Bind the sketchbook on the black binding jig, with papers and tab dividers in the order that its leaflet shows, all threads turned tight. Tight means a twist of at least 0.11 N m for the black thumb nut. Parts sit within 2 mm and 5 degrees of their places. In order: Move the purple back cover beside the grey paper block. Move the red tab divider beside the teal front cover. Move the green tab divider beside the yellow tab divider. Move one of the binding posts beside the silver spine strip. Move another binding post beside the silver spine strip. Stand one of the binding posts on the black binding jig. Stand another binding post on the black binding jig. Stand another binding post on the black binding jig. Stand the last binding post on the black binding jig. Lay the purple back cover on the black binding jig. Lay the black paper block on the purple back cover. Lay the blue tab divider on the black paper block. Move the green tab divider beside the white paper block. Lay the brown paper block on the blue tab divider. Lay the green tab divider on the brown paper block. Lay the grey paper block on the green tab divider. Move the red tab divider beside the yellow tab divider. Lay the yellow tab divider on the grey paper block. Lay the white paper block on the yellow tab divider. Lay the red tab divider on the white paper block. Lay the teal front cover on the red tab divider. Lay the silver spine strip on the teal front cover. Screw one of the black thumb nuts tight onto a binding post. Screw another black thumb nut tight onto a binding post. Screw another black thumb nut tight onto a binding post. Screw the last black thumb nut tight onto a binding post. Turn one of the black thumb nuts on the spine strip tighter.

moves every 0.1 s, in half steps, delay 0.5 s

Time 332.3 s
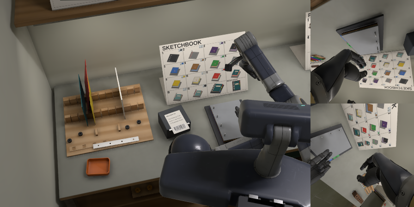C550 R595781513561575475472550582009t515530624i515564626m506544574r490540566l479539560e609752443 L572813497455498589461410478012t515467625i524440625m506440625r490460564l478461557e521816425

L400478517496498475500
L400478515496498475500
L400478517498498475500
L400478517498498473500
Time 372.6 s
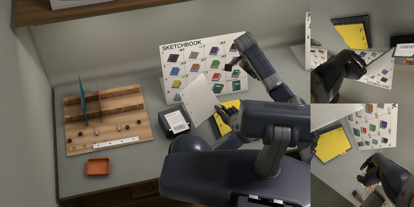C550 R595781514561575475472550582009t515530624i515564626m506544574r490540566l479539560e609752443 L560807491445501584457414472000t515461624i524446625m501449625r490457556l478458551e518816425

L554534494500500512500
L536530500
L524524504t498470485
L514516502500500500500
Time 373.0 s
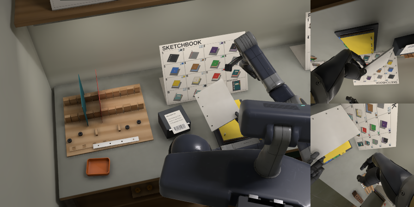C550 R595781514561575475472550582009t515530624i515564626m506544574r490540566l479539560e609752443 L581814487443486581482406471000t515461624i524446625m501449624r490457556l478458551e537808433

L506506501
hold
hold
Lt497469484i497514494m503513492
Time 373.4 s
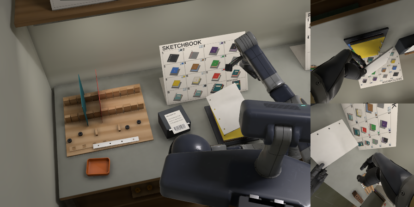C550 R595781513561575475472550582009t515530624i515564626m506544574r490540566l479539560e609752443 L592821487444481580490405470000t515461624i524446625m501449624r490457556l478458551e547804433

hold
L498498498500500502500m502512493
L498500498i497512495m498511495
L498500498
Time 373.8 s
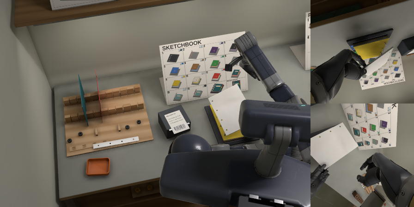C550 R595781513561575475472550582009t515530624i515564626m506544574r490540566l479539560e609752443 L594822487443481580490405470000t515461624i524446625m501449624r490457556l478458551e548804433

L498498498
Lm497513493
hold
Lt498489496i497505497m498499500
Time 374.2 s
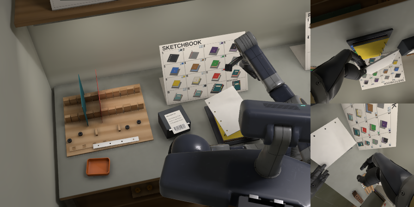C550 R595781513561575475472550582009t515530624i515564626m506544574r490540566l479539560e609752443 L593823487444481580490405471000t514461624i524448624m509447625r490457556l478458551e548804433

Lt501482493i497507497m498499500
Lm498499500
hold
Li498508496m498504498
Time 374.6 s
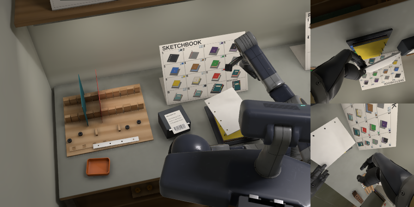C550 R595781513561575475472550582009t515530624i515564626m506544574r490540566l479539560e609752443 L593823487444481580490405471000t512461624i524448624m506446625r490457556l478458551e548804433

Lm499508498
Lm500509497
hold
hold
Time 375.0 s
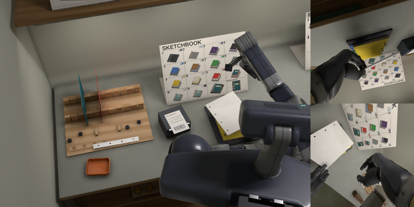C550 R595781513561575475472550582009t515530624i515564626m506544574r490540566l479539560e609752443 L593823487444481580490405471001t511461624i522446624m504443626r490457556l478458551e548804433

hold
hold
hold
hold
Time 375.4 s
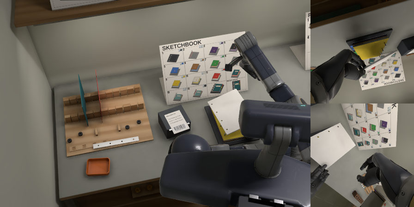C550 R595781513561575475472550582009t515530624i515564626m506544574r490540566l479539560e609752443 L593823487444481580490405471001t511461624i521446624m502444626r490457556l478458551e548804433

L498504498504504499500
L497512495507508497500
L495518495509510495500
L493522495511512494500
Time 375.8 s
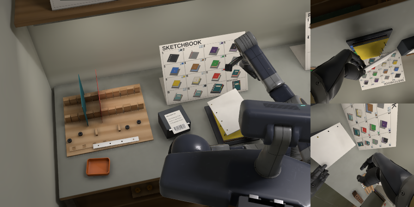C550 R595781513561575475472550582009t515530624i515564626m506544574r490540566l479539560e609752443 L593823487444481580490405471001t511461624i521446624m502444626r490457556l478458551e548804433

L493520495509512495500
L495514495507508497500
L499506496505504497500
hold
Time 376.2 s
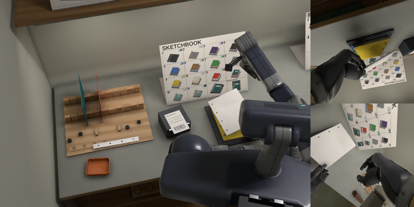C550 R595781513561575475472550582009t515530624i515564626m506544574r490540566l479539560e609752443 L593825487446480582487406468001t511461624i521446624m502444626r490457556l478458551e544806432

hold
hold
hold
hold
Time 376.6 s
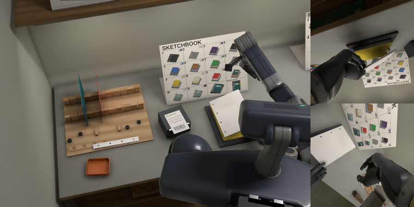C550 R595781513561575475472550582009t515530624i515564626m506544574r490540566l479539560e609752443 L592828486451477584481409464001t511461624i521446624m502444626r490457556l478458551e540809430

hold
L500502500502502500500
L500504500500504500500
L498502498
hold
L498502498
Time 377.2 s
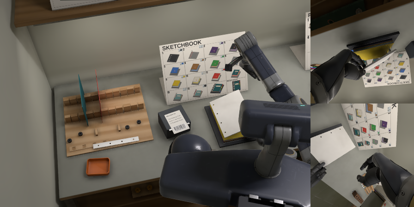C550 R595781513561575475472550582009t515530624i515564626m506544574r490540566l479539560e609752443 L592828486451477584481409464001t511461624i521446624m502444626r490457556l478458551e540809430

L498506498
L500508498
L500508498
L500508500
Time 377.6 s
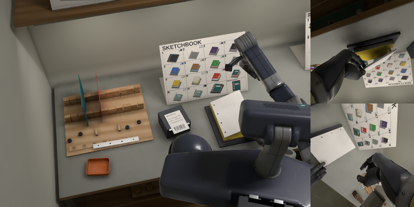C550 R595781513561575475472550582009t515530624i515564626m506544574r490540566l479539560e609752443 L592829486453478585480409465001t511461624i521446624m502444626r490457556l478458551e539809430

L500506498
L498502498
L498500498
hold
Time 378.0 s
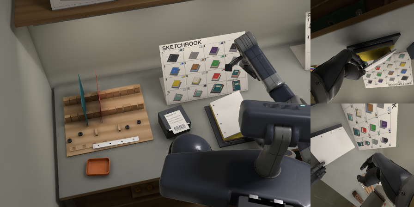C550 R595781513561575475472550582009t515530624i515564626m506544574r490540566l479539560e609752443 L592831486453478585480409465001t511461624i521446624m502444626r490457556l478458551e539810430

hold
hold
Lt501491497i500504498m501501500
Lt501500500i500501500m500501500
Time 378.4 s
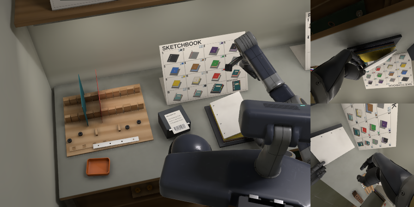C550 R595781513561575475472550582009t515530624i515564626m506544574r490540566l479539560e609752443 L592832486453478585480409465001t511461624i521446624m502444626r490457556l478458551e539810429

Lt500501500i500498500m499499500
Lt500502500i500497500m499497500
Lt500502500
hold
Lm500499499
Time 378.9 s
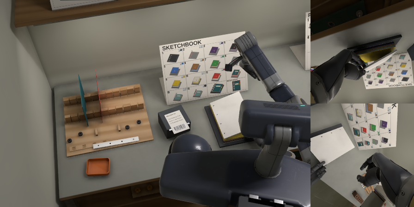C550 R595781513561575475472550582009t515530624i515564626m506544574r490540566l479539560e609752443 L592832486453478585480409465002t511461624i521445624m502444626r490457556l478458551e539810429

Li500502500
hold
hold
L501498504500502500500
